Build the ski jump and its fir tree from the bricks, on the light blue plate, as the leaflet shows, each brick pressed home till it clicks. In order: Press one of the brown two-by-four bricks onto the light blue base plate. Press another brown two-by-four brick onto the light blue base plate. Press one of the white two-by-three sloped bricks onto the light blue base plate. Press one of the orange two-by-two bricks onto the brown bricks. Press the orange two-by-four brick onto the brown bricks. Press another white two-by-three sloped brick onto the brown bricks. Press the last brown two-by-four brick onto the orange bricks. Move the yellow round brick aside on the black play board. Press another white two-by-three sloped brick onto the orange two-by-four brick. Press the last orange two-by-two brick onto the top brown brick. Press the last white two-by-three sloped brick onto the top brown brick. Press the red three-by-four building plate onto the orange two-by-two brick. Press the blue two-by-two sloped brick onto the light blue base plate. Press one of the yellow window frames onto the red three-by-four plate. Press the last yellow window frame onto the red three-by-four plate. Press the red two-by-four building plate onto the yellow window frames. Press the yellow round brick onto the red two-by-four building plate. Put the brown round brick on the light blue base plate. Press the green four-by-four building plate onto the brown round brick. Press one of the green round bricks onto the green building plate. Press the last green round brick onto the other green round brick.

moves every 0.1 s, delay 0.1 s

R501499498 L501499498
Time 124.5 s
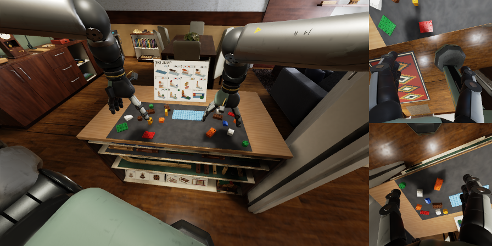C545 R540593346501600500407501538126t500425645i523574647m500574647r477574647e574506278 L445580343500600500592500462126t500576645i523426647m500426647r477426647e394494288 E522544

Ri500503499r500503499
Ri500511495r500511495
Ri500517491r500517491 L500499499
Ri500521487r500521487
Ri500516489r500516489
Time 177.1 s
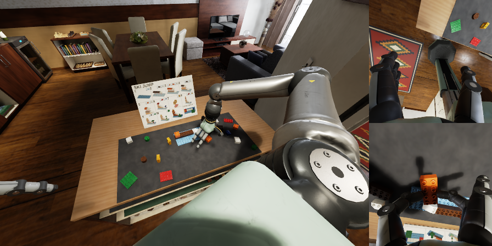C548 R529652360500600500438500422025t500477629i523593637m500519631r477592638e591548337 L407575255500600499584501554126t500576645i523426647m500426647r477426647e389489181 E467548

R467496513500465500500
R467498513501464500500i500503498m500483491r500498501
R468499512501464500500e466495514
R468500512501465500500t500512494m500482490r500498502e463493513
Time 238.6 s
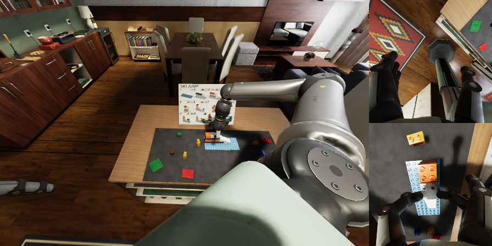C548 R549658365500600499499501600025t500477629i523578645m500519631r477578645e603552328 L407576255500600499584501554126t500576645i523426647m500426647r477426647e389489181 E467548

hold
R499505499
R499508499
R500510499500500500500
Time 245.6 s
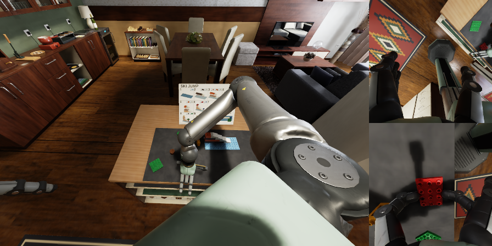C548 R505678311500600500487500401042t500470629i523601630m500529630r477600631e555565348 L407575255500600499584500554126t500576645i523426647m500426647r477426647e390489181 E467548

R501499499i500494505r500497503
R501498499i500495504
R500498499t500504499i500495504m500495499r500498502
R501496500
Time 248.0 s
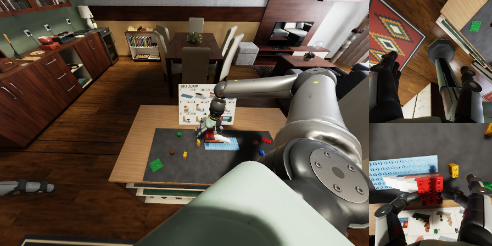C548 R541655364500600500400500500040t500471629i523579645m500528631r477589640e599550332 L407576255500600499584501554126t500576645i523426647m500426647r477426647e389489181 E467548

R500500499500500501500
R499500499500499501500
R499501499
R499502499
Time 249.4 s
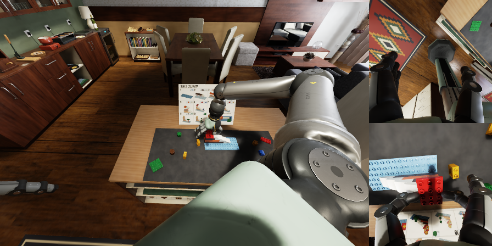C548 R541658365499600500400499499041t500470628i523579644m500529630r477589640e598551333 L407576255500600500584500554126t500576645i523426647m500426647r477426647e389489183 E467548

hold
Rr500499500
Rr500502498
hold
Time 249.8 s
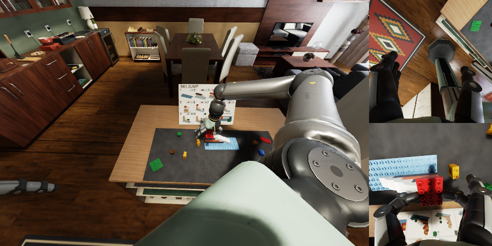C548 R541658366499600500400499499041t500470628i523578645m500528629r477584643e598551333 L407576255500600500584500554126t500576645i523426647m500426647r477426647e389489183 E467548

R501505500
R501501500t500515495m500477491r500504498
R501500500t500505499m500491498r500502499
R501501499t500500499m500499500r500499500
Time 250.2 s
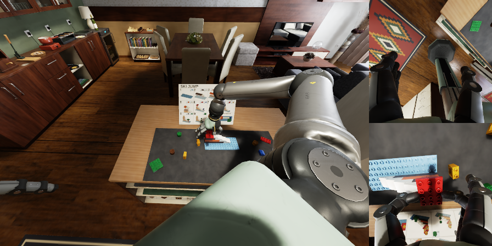C548 R541657365500600500400500499041t500470629i523578645m500528630r477586642e598551332 L407576255500600499584500554126t500576645i523426647m500426647r477426647e389489182 E467548

Rt500499499m500501500r500498501
Rt500499500
Rt500498500m500502500
Rt500496502i500505498m500504502r500504498
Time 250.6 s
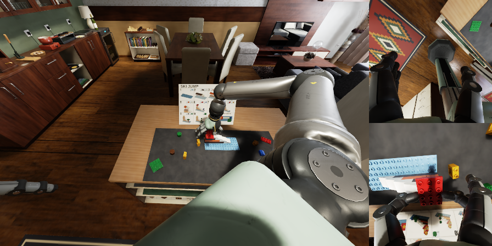C548 R541658365499600500400499499043t500469628i523578645m500529629r477584643e598551332 L407576255500600499584500554126t500576645i523426647m500426647r477426647e389489181 E467548

Rt500493506i500511494m500508507r500508495
Ri500514492m500508508r500511493
Rt500497504i500516490m500504505r500511492
Rt500498502i500513491m500500501r500509493
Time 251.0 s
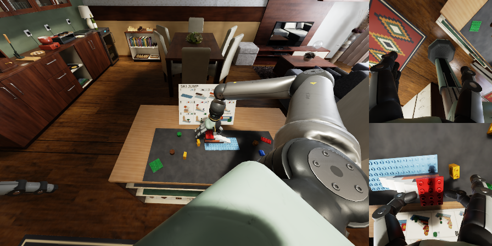C548 R541658365500600500400500499057t500463632i523590639m500537637r477592638e598551332 L407576255500600499584501554126t500576645i523426647m500426647r477426647e389489181 E467548

Ri500509493m500498499r500507494
R500499499i500505496
R500490499r500504496
R503480498500499501500i500502498
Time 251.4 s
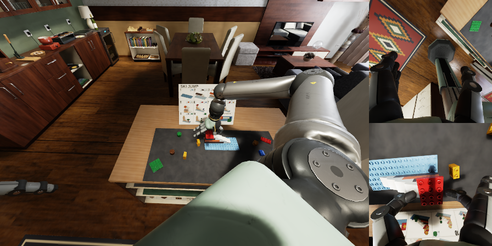C548 R541657364500600500400500499056t500462634i523601631m500536636r477598633e599551332 L407576255500600499584500554126t500576645i523426647m500426647r477426647e389489181 E467548

R517476494500491501500r500504496
R534480488501483500500t500502498i500501499m500498498r500504496
R547488484501476500500t500505495m500495494
R556495482501471499500m500495495
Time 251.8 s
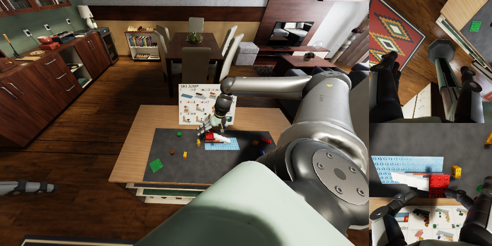C548 R551648361499600500402499482054t500463633i523602629m500535635r477598633e611552320 L407576255500600499584500554126t500576645i523426647m500426647r477426647e389489181 E467548

R558500482501470499500t500504497r500505496
R557503482501469500500
R557505482501469499500e526503455
R557506481501470499500t500501503i500498501m500493498r500502498e521491459
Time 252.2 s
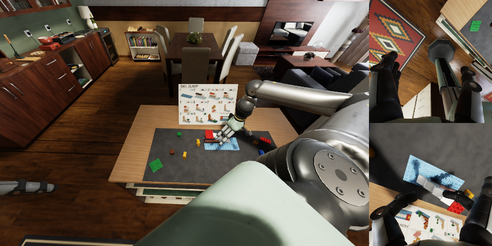C548 R576649354498600500420499440045t500468628i523602629m500531631r477601631e625556300 L407576255500600499584501554126t500576645i523426647m500426647r477426647e389489181 E467548

R556507482501470499500t500498502i500500499m500499500r500502498e516484463
R556509483502470499500t500499500i500501499m500498499e512485465
R556513483501470499500t500501499m500503501r500503497e510489470
R554516483501471499500i500501500e506491476
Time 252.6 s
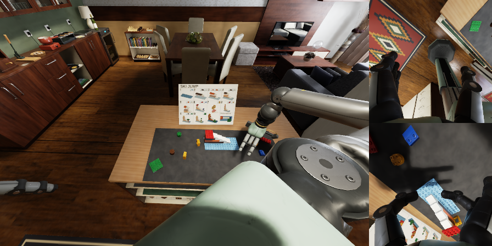C548 R601653346499600500455499411043t500467630i523602629m500528630r477600631e631550284 L407576255500600499584500554126t500576645i523426647m500426647r477426647e389489182 E467548

R548519485501474499500e504494483
R541521486501478499500e502496490
R528522490501485499500e501498497
R516520493501491499500e500503501
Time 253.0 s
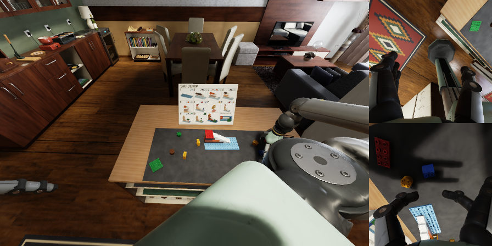C548 R622663340500600499491499400044t500468629i523603629m500530631r477600631e631548280 L407576255500600499584501554126t500576645i523426647m500426647r477426647e388489182 E467548

R505511497e500504501
Re500502500
R499499499
hold
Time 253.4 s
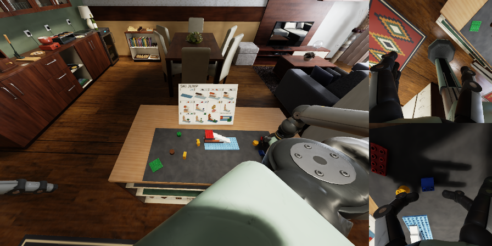C548 R624666339500600500495500400044t500468629i523603629m500530631r477600631e631549280 L407575255500600499584501554126t500576645i523426647m500426647r477426647e389489182 E467548

hold
hold
R499499499
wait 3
R500504500500498500500
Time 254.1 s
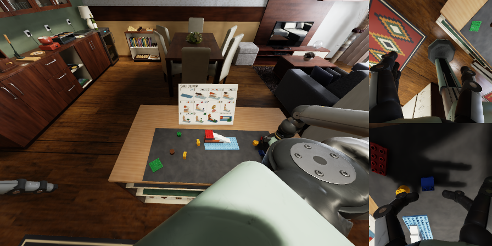C548 R624666339500600500495500400044t500468629i523603629m500530631r477600631e631549280 L407575255500600499584501554126t500576645i523426647m500426647r477426647e389489182 E467548

R500509502500497500500
R500513502
R501515501t500503500m500498500r500502498
R500513499t500507500m500495500
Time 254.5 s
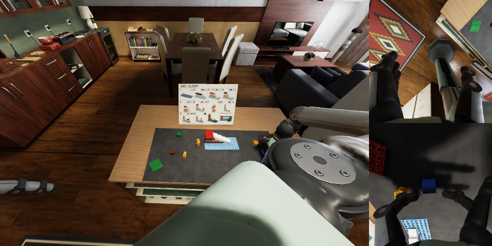C548 R624671340500600500497500400044t500468629i523603629m500530631r477600631e630550285 L407575255500600499584501554126t500576645i523426647m500426647r477426647e389489182 E467548

R500508499t500510500m500491500
R499503499t500512500m500489500
Rt500510499m500489500
Rt500502500m500498500
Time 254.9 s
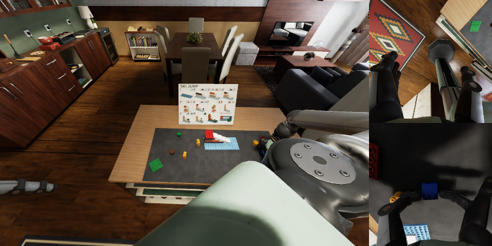C548 R624674340500600500497500400026t500478630i523603629m500522631r477600632e630550286 L407575255500600499584501554126t500576645i523426647m500426647r477426647e389489182 E467548

R499498498t500498498i500499501m500494497r500502498
R498493499500504501500t500498497i500498502m500494496r500501499
R496486501500510501500t500501498i500497502m500492497
R491483504500519500500t500504498i500497502r500500499
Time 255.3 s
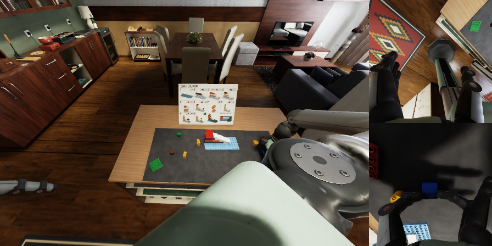C548 R623671341499600500490500400025t500475629i523601631m500518630r477598633e630550284 L407575255500600499584501554126t500576645i523426647m500426647r477426647e389489182 E467548

R487483506500527500500t500505498i500498502e501504496
R485486508499532500500t500506498i500496503m500493498r500500499e500508501
R484488509499535501500t500507497i500495504m500492496
R483489510499537501500t500507497i500497502m500490496r500502498
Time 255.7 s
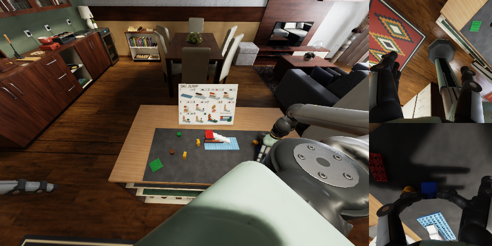C548 R618666344500600500452500412025t500476629i523597634m500519631r477594636e631552284 L407576255500600499584500554126t500576645i523426647m500426647r477426647e389489182 E467548

R483489509499537500500t500508497i500497502m500489495
R483490508499536500500e498507508
R483491508499536501500t500509496i500497502m500487494r500504497
R483492508500537501500
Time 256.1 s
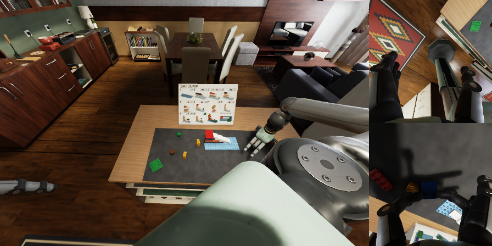C548 R610661348500600500413500451025t500476629i523594636m500519631r477592638e630554287 L407575255500600499584501554126t500576645i523426647m500426647r477426647e389489181 E467548

R484493508499537500500i500497502m500486493r500503498
R484494509499537500500t500510495m500485492
R483494510499537501500e495505512
R483495509499537501500t500511494i500498502m500483491e495505512
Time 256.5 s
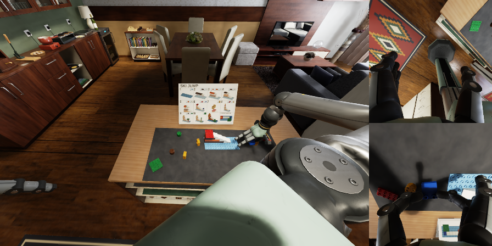C548 R603659353500600500400500505025t500476629i523591638m500519631r477595636e628555292 L407575255500600499584501554126t500576645i523426647m500426647r477426647e389488182 E467548

R483495509500537500500i500497502r500499501e495502512
R483497508500537500500t500512494m500482490e495501512
R483498508499536501500e494501513
R483499509499537501500t500513493i500498501m500480489r500499501
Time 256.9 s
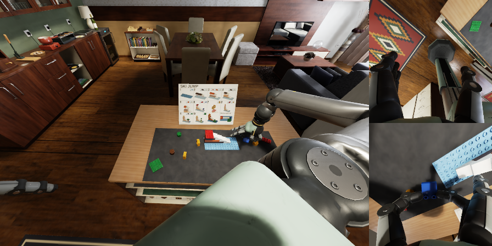C548 R595658358500600500422500563025t500476630i523588640m500519631r477595636e625556298 L407575255500600499584501554126t500576645i523426647m500426647r477426647e389489181 E467548

R484500509499536501500
R483503508499537501500t500514493i500498501m500479488r500498501
R483506508499536500500
R484511508500535500500t500515492i500498501m500478487
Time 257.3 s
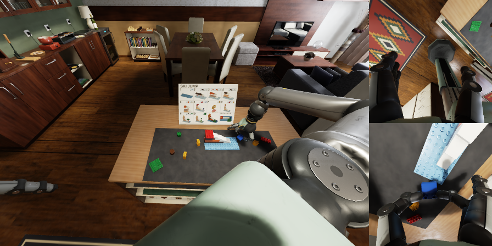C548 R589659362500600500461500592025t500476630i523586641m500519631r477592638e622556306 L407575255500600499584501554126t500576645i523426647m500426647r477426647e389489181 E467548

R486515507500530500500t500516491i500498501m500477486r500502499
R491520504500521501500
R495521501500511501500i500497501m500476485r500503498
R498513500t500517490i500497501m500475484
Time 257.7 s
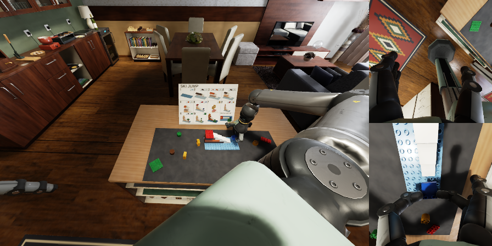C548 R584669365500600500499500600025t500476630i523584642m500519631r477590639e617555312 L407575255500600499584501554126t500576645i523426647m500426647r477426647e389489181 E467548

R499504499
Rt500518489i500498501m500474483r500500499
hold
Rt500519489i500498501m500473482
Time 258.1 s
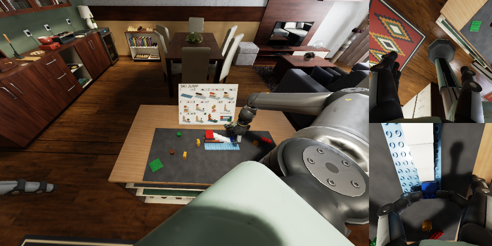C548 R583670365500600500499500600025t500476630i523581643m500519631r477589640e617555313 L407575255500600499584501554126t500576645i523426647m500426647r477426647e389489181 E467548

Rt500519488i500498501m500472481r500502499
R500499498500501499500
R500501496499500498500
R499502496
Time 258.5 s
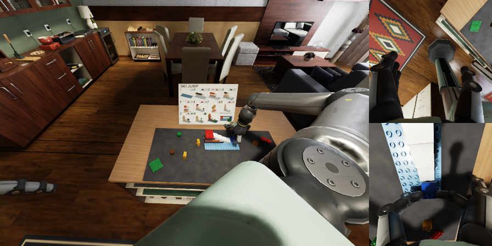C548 R583670364500600500500500600025t500476630i523579644m500518631r477588641e616555314 L407575255500600499584501554126t500576645i523426647m500426647r477426647e389489181 E467548

R499503498500500499500i500498501
R498502498
hold
R499500499
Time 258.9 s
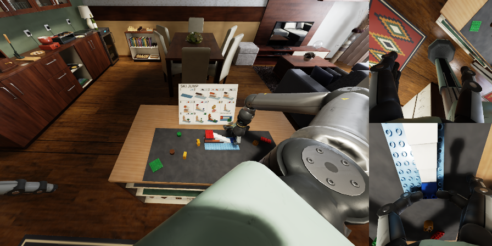C548 R583671364502600499500501600024t500476630i523578645m500519631r477589640e616555315 L407575255500600499584501554126t500576645i523426647m500426647r477426647e389489181 E467548

R499500499
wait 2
R499503499
R499507499
R499509499
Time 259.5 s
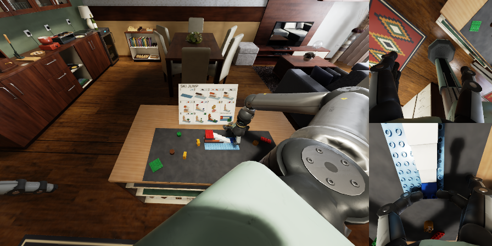C548 R583672364502600499500501600025t500476630i523578645m500519631r477589640e615556316 L407575255500600499584500554126t500576645i523426647m500426647r477426647e389489182 E467548

R499509499
R499509499
hold
hold
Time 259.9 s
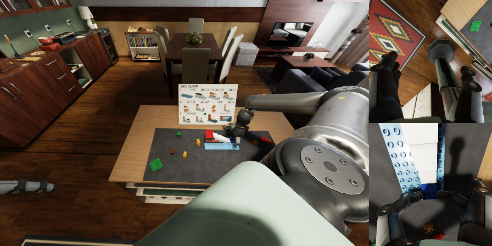C548 R583673365502600499500501600025t500476628i523578645m500519630r477589640e615556317 L407576255500600500584500554126t500576645i523426647m500426647r477426647e389489183 E467548

hold
R500504499
R500500499t500515493m500477488
Rt500505498m500491497
Rt500500499m500499500
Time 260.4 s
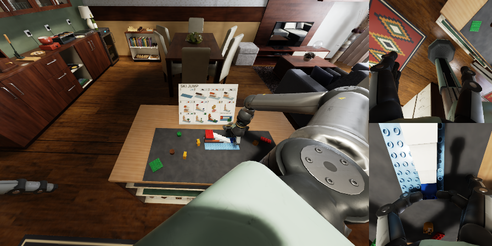C548 R583673364502600499500501600025t500476629i523578645m500518630r477589640e615556316 L407575255500600499584501554126t500576645i523426647m500426647r477426647e389489182 E467548

R499500498t500499499m500501500
hold
Rt500498500m500502500
Rt500496500i500502499m500504500
Rt500495500i500509495m500509500r500505496
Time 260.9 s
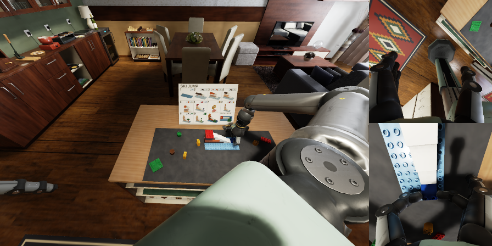C548 R583673364502600499500501600028t500474628i523578645m500520630r477589640e615556315 L407575255500600499584501554126t500576645i523426647m500426647r477426647e389489181 E467548

Rt500497501i500514493m500507501r500509493
R500499499t500499501i500518489r500507495
Ri500514491r500507495
Ri500510492r500510492
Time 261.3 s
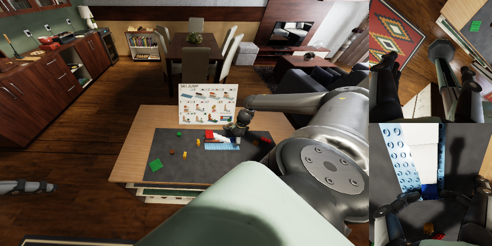C548 R583673364502600499500501600038t500471629i523593636m500527631r477594637e615556315 L407575255500600499584501554126t500576645i523426647m500426647r477426647e389489181 E467548

R500497499i500506495
R500487499t500497500i500504497m500503500r500504496
R497475499r500503497
R483466497500499500500i500501499
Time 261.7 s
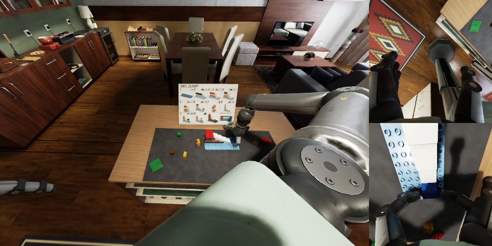C548 R583668364502600499500501600042t500470629i523603629m500529631r477599632e617555313 L407575255500600499584501554126t500576645i523426647m500426647r477426647e389489181 E467548

R467462496500498500500
R453466495500497500500
R443471495500496500500i500503497r500504496
R438477495500496500500
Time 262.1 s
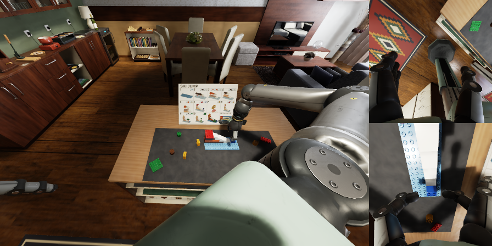C548 R567655363501600500496500600044t500468629i523599632m500530631r477599632e613553318 L407575255500600499584501554126t500576645i523426647m500426647r477426647e389489182 E467548

R436483494499496500500i500504496
R437491493499496501500
R437498493500495501500i500504496e459495535
R446513494500496501500i500504496e458499531
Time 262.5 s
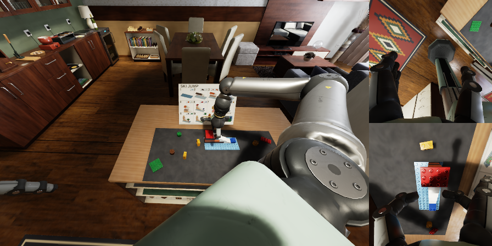C548 R539649361501600500490500600044t500468629i523600632m500530631r477599632e598551332 L407575255500600499584501554126t500576645i523426647m500426647r477426647e389489181 E467548

R456525496500497501500
R476530498
R492528498
R500516498
